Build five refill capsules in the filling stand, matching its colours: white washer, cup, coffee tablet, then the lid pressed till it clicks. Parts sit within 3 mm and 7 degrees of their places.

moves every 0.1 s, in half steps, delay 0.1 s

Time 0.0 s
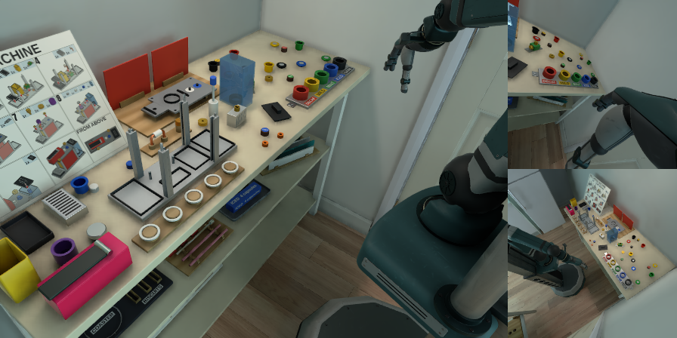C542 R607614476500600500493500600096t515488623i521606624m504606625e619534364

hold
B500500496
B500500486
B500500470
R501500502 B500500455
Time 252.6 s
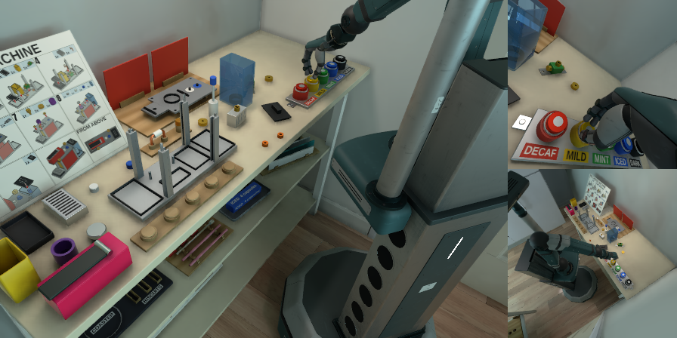C542 R558641523500600501445500583012t515532624i524558625m507561625e615532443

R470506465498490501500t500504500i500495500m500496500
R484504482t500504500i500495500m500496500
Rt500504500m500495500
Rt500504500m500495500
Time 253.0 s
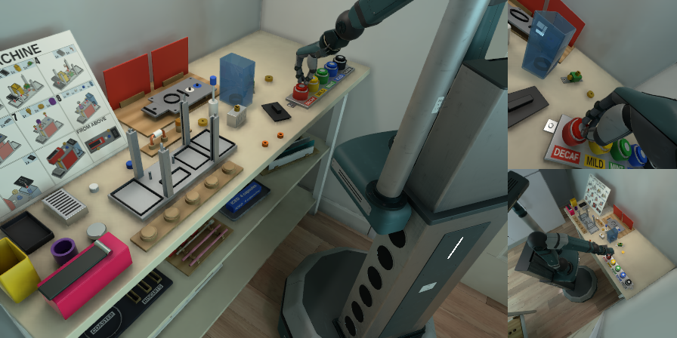C542 R554642517500600500440500580003t515537624i524552626m507556625e615532442

Rt500504500m500495500
R500504500t500504500
R500512500t500505498i499497499m500498499
R502518499t502520492i497490496m499491495
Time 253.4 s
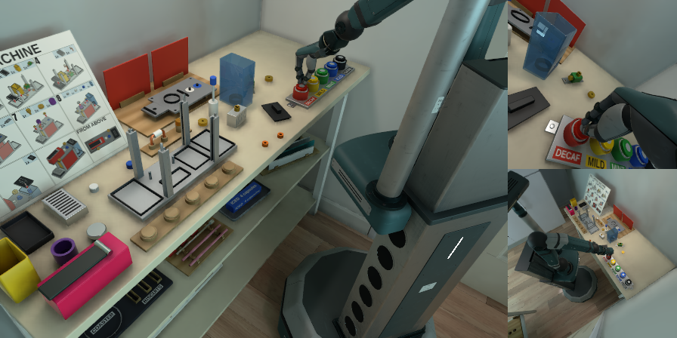C542 R554642517500600500440500580000t515541625i524551626m507551625e615532443

R502522496t504534481i494482491m498484490
R503522495t504528486i495486493m498487493
R505528493499498498500t506538475i493480489m498482488
R506530495t507539473m498481487
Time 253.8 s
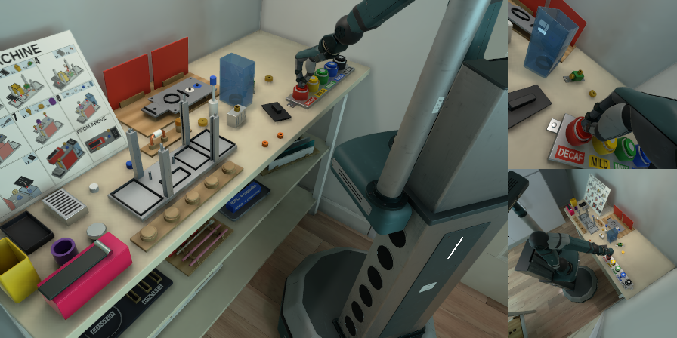C542 R553644517499600501440499580000t515546622i525547624m506548623e614532444

R508528493t506536474
R507518496t506534475
R506502500
R507488508497502497500i494483490
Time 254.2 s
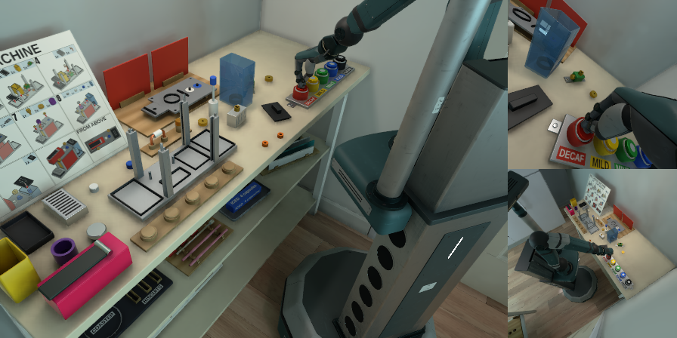C542 R553645516499600501439498579000t515551621i523546624m505548623e614532444

R510478515
R520476533500508500500
R538486554500516500500t506531478i495483491m498483490
R546498566500520500500t504525483i496487493m498487492
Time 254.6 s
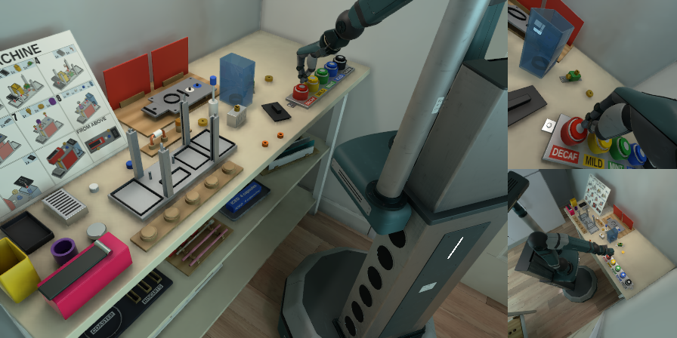C542 R555641519500600500442500581000t515551621i523546624m505548623e615533443

R544504560500518500500t502519488i498490496m498490495
R531506539500512500500t500511493i500494498m498494498
R517504520t498506495i500498499m496497499
Rt497497499i500503501m496502502
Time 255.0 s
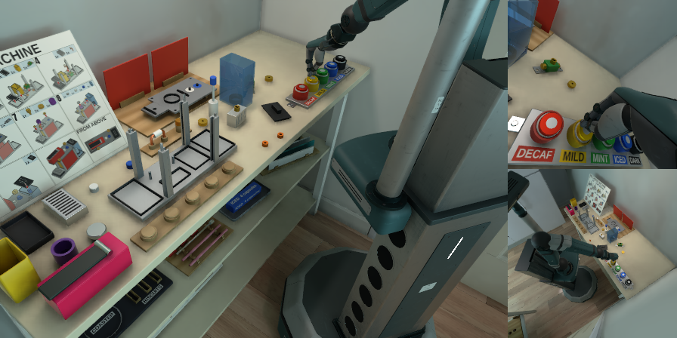C542 R563641530500600499452501588000t517549621i526546624m508548624e613533447

Rt498494501i501505502m499504503
Rt498494501
hold
hold
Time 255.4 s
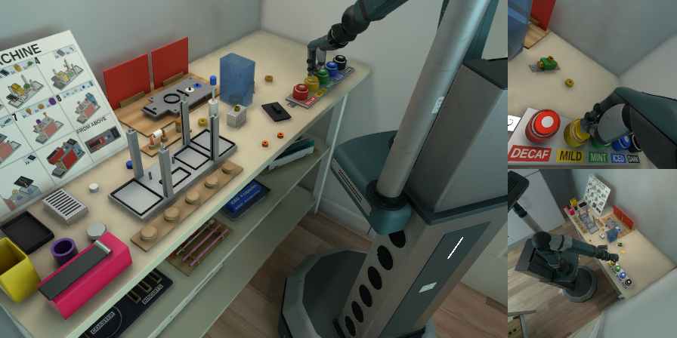C542 R564642531500600500452500588000t514545620i526550626m504551626e613533448

R500508500
R500516500t500515493i497492497m500492495
R503522497500500500500t504531483i494484492m499484489
R503522495t506538475i493481489m499480485
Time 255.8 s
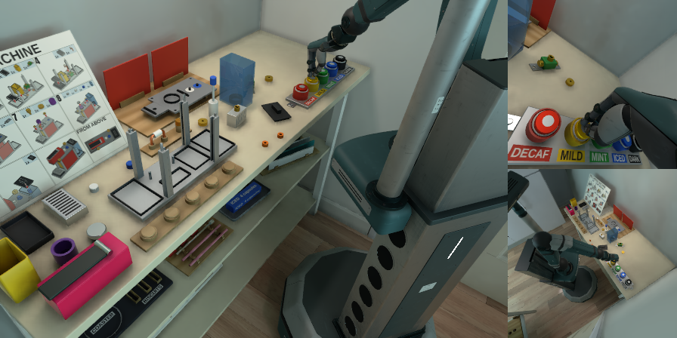C542 R564644531500600500452500588000t513546619i525547625m503550625e612533449

R505524493t504530482i496485492m498484490
R503528492t504524486i501489495m496487493
R502528493t503516490i502494498m495491496
R499526493t502509494i505497499m495494498
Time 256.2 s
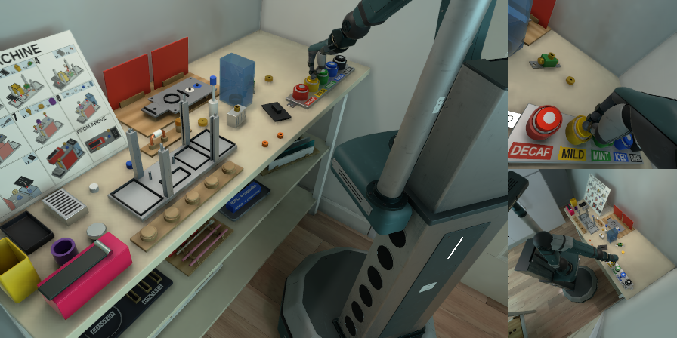C542 R564644531500600501452499588000t512548619i519546624m509551624e612533449

R497512497t503501498i507502501m496498501
R497492503t501493501i505509503m502504504
R499482508497502500500
R507476518500506500500
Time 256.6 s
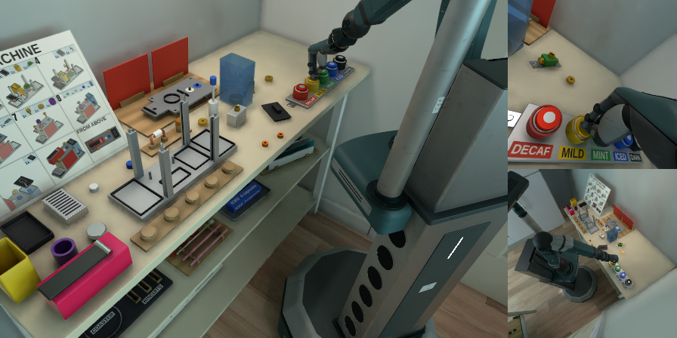C542 R564644531500600500452500588000t514546618i525546624m503550625e612533449

R527482540500512500500t501505499i499498499m500497498
R542492561500516500500t500492503i499501501m501500500
R543502566500516500500t501492503m501500500
R537506552500514500500t500492504i499502501
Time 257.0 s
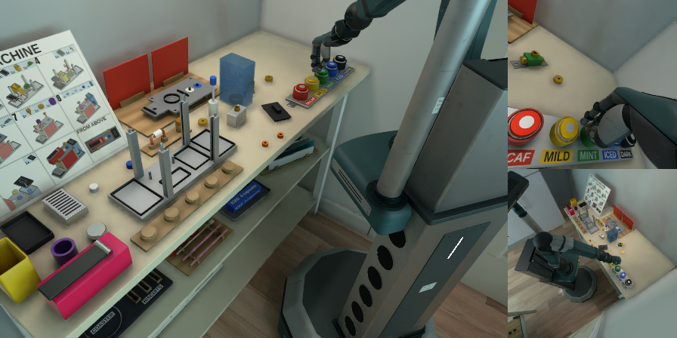C542 R570641540500600500460500592000t514541620i526551626m504552626e612534453

R525504529t501497502m501500500
Ri499499499m501499499
R504500502t501502501
Ri499499500
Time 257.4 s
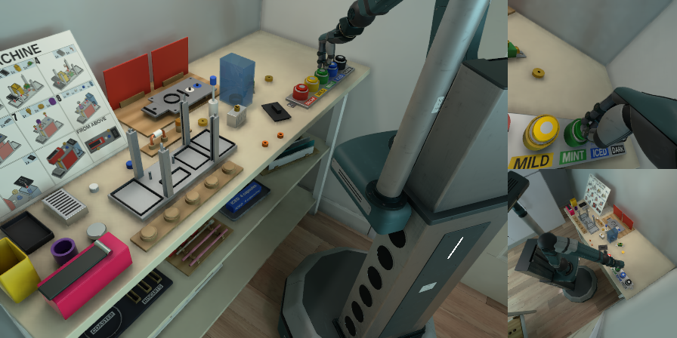C542 R574642545500600499465501594001t514535623i525551626m506552626e612534455

R500502500
R500508500t501504501i499499500m501499500
R500514500
R502520499t501504500
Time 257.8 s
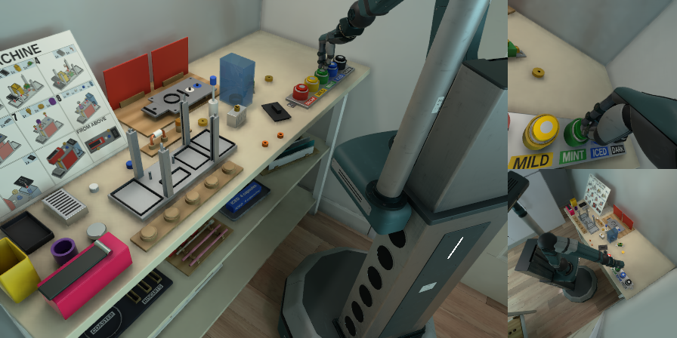C542 R574642545500600500465500594000t515538624i524551626m506551626e612534455

R503524495t501510496i498496498m499495497
R503526492500500500500t503527488i496488494m498488493
R503530492t506541475i493479489m497480487
R505532490t507542472i493477487m497479486
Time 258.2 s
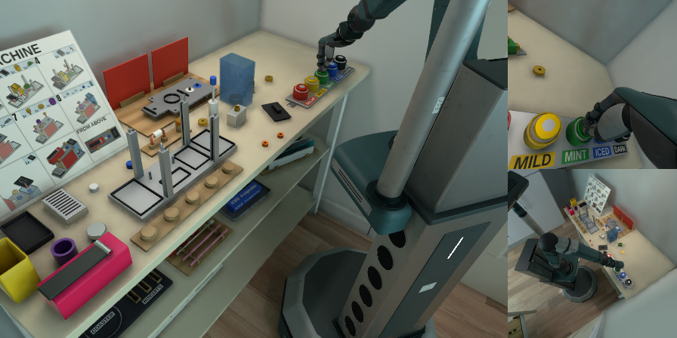C542 R573644545499600502465498594000t516544623i523550625m507549624e611534457

R505528490m496481486
R503512495t506538474
R501496502t507536474i493479488
R505484509496502498500t505530481i494483491m498485490
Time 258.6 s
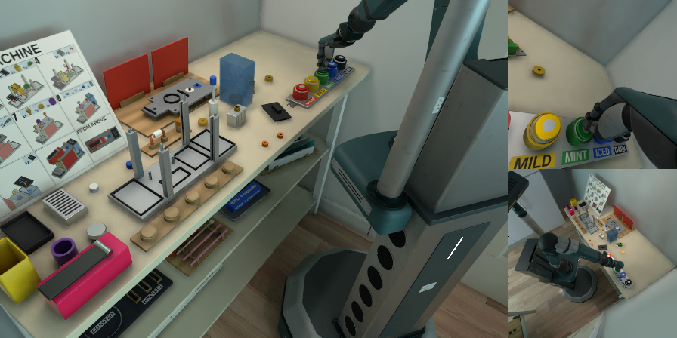C542 R574644545499600501465498594000t515548622i524549625m506547624e611534456

R513476518499504498500t505529483i494484492m498486491
R531482539500510500500t505529482
R545492562500514500500t504527484i494485492m498487491
R546502563500514500500t502520489i496489495m498491495
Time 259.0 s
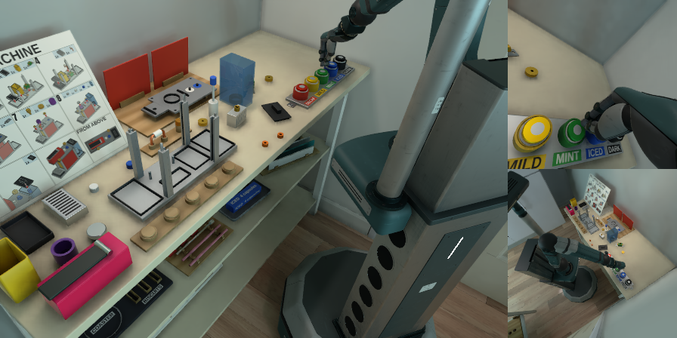C542 R578641550500600500469500595000t516548622i525548625m506547624e612535459

R539506551500510500500t502516491i496491496m498493496
R523506527502506499500t502518489m497492495
Rt500511493i496495498m496495497
R504500502t501500499i498499500m501501501
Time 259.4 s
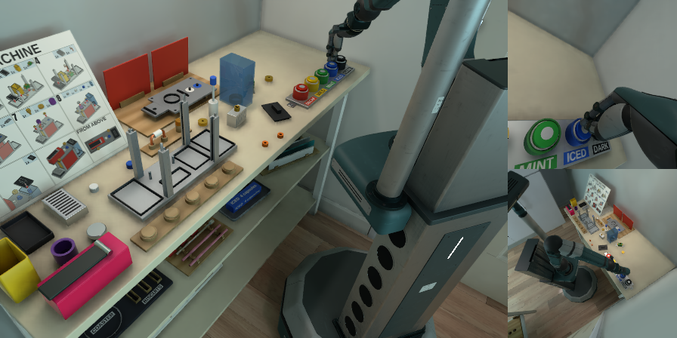C542 R584642559500600499475501597000t516551620i526548624m504545623e612536463

Rt500489504i500503501m501507504
Rt500489504
Rt499490503i501502500m501506503
R500504500i501501501
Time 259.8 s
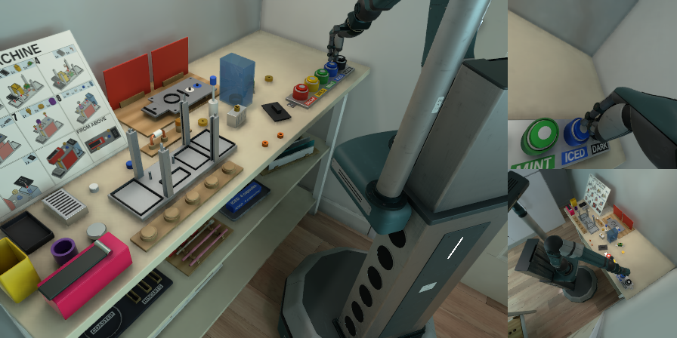C542 R584642559500600500475500597000t516552618i525550625m505545623e612536463

R500510500t498490503m500505503
R500518497t498490503
R500522494i500501501
R502524493t497491502
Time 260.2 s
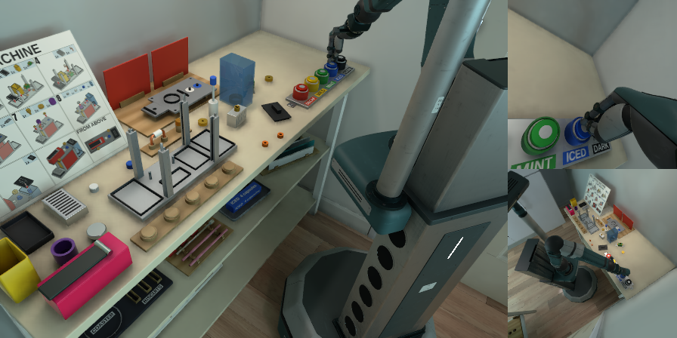C542 R584644559500600500475500597000t516550618i526550626m505545623e612537464

R503528492t497491502i501502500m500506503
R503530492497500500500t497491502
R503530492i502503501
R502520496t497491502i502504501
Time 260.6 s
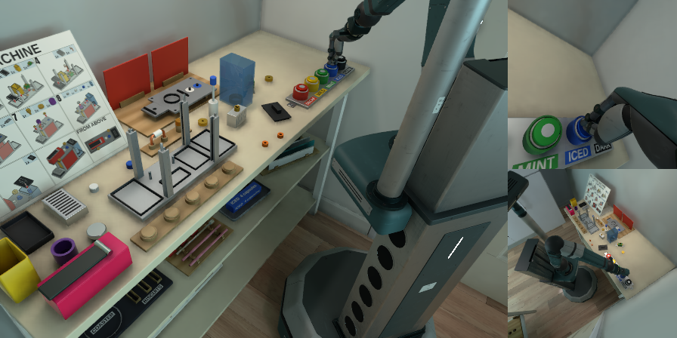C542 R584644559499600502476498597000t516549618i526549625m505544622e611537465

R500502500m499507504
R502488506496500498500t496491502i502504501
R509478513
R523478530499506498500
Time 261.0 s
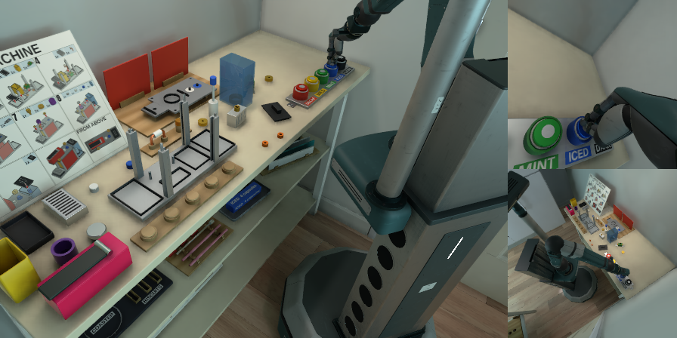C542 R584644559500600500476500597000t516547617i526549625m505544623e612537464

R538488554500510500500
R546498566500512500500t500506499i500499500m500497498
R544504560500512500500t503524490i496490496m500487492
R531506539t507538479i493482491m499480486
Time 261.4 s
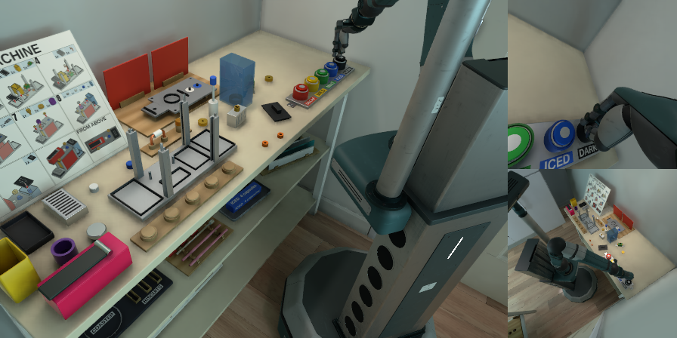C542 R590641568500600500482500598000t512541619i527550626m504550626e612538469

Rt500490504i500505502m500502501
Rt499490503m496502501
Rt500490503i505507503
R501500502t500493502
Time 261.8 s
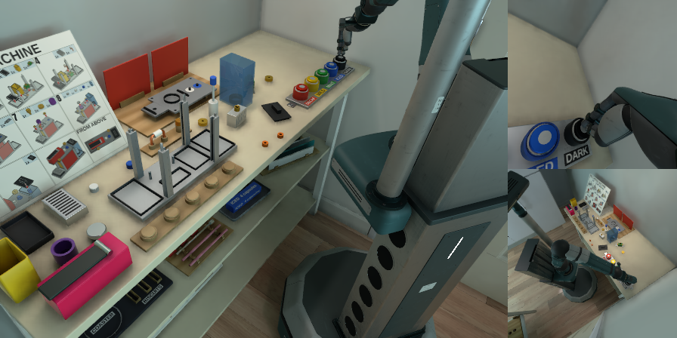C542 R594642573500600500485500599000t513540621i525551626m505552626e613540473

R501504502t500496501i501500500
R500510500t501497501i499499500m501499500
R500518497t501498501m501499499
R500524497t501499501i499500500
